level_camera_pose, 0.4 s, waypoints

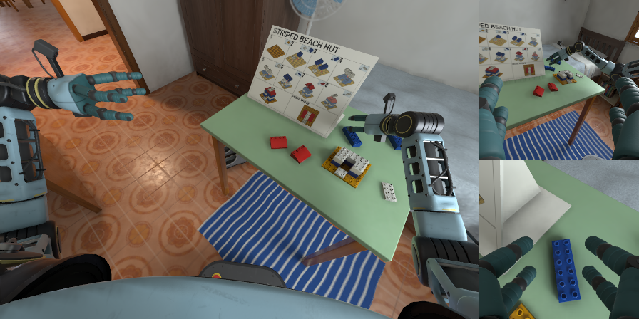R 445 457 486, 3 67 74, 100 0 -4, 52, tips 19 -34 131, 19 34 131, -19 34 131, -19 -34 131. L -233 230 336, 98 13 17, 20 -21 -96, 112, tips 19 66 131, 19 -66 131, -19 -66 131, -19 66 131. Base. Camera 1260, 0 81 58, 100 0 0
R611614371503567574600500496052t500500500i500500500m500500500r500500500 L442558334598513517520479404112t500500500i500500500m500500500r500500500 B500500500

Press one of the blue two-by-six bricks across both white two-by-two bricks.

R615617376494567574600500507052
